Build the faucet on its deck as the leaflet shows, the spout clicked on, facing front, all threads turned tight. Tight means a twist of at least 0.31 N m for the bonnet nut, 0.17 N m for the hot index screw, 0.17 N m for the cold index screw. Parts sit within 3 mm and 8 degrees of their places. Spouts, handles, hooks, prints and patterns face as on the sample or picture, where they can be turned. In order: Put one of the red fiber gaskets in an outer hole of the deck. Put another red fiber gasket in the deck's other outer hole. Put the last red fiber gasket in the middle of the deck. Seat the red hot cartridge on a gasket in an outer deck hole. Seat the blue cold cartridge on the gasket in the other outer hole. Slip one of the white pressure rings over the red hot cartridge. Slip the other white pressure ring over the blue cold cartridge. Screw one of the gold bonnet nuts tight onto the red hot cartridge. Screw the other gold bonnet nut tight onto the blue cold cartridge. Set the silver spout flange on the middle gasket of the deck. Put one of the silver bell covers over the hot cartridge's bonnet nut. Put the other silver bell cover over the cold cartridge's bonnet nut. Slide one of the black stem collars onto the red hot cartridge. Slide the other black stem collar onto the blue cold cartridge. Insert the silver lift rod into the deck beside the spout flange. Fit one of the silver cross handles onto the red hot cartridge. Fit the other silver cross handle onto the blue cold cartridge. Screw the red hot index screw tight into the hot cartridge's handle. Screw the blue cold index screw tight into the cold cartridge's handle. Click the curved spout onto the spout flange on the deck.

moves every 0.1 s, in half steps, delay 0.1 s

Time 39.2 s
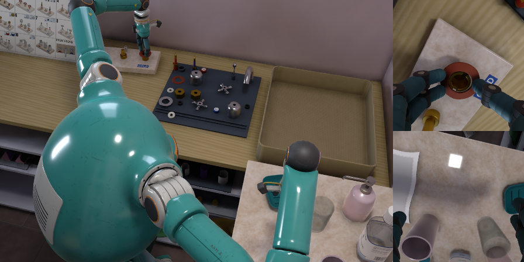C546 R558730396499600500499500600127t500425646i512574647m488574647e537702331 L447774631500600500536500407032t500525645i512476646m488477647e405691575

L500496500
L500494500
hold
L500498500
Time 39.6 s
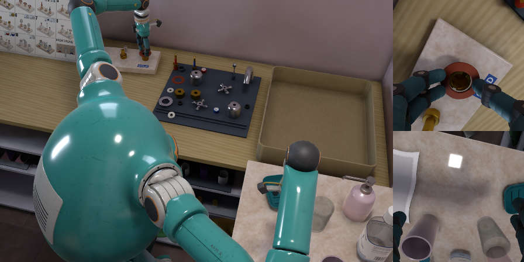C546 R558730396499600500499500600127t500425646i512574647m488574647e537702331 L447773631500600500536500407032t500525645i512476646m488477647e405691575

hold
hold
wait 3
L500504500
L500510500
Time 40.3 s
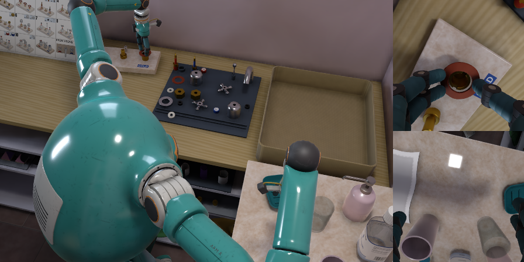C546 R558730396499600500499500600127t500425646i512574647m488574647e537702331 L447773632500600501536500407032t500525645i512476646m488477647e405691575

L500512500
L500510500
L500512500
L500512500
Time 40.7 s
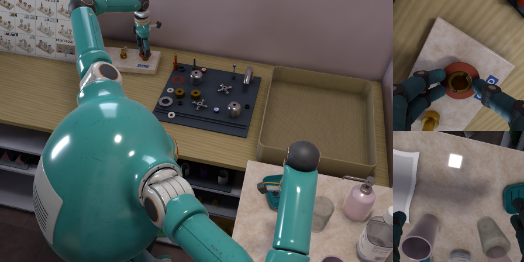C546 R558730396499600500499500600127t500425646i512574647m488574647e537702331 L447776631500600500536500407032t500525645i512476646m488477647e406692575

L500510500
L500510500
L500512500
L500512500
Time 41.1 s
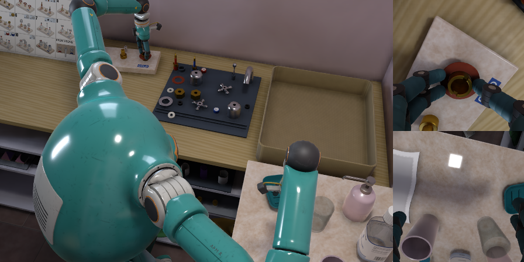C546 R558730396499600500499500600127t500425646i512574647m488574647e537702331 L447778631500600500536500407032t500525645i512476646m488477647e406692575

L500510500
L500510500
L500510500
L500512500
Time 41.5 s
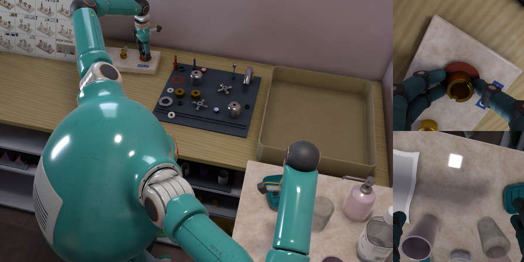C546 R558730396499600500499500600127t500425646i512574647m488574647e537702331 L447780632500600501536501407032t500525645i512476646m488477647e407693576

L500512500
L500500500
hold
hold
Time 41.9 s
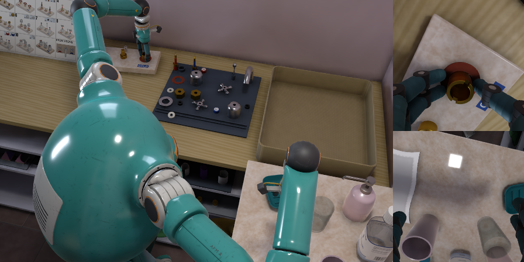C546 R558730396499600500499500600127t500425646i512574647m488574647e537702331 L447781632500600501536501407032t500526645i512477646m488477647e407693576

hold
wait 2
Lt500491498
Lt500495498i500503499m500504498
Lt500501500i500497500m500497499
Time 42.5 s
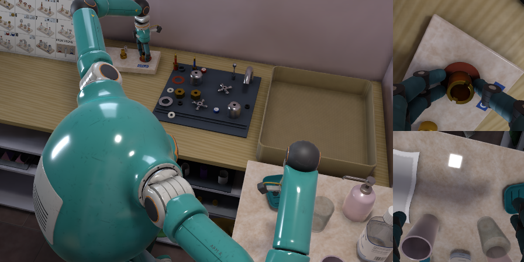C546 R558730396499600500499500600127t500425646i512574647m488574647e537702331 L447781632500600501536501407032t500526645i512477646m488477647e407693576

Lt500505500i500494500m500494500
Li500493500m500493500
Li500495500m500495500
Li500498500
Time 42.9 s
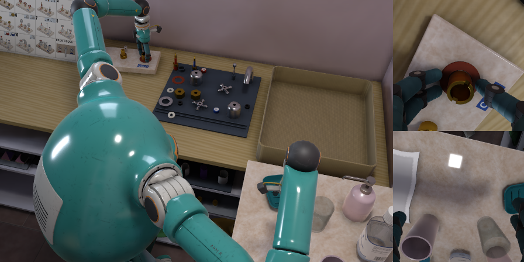C546 R558730396499600500499500600127t500425646i512574647m488574647e537702331 L447781632500600501536501407043t500531645i512470646m488470646e407693576

hold
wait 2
L500474500
L503448497
L515426489
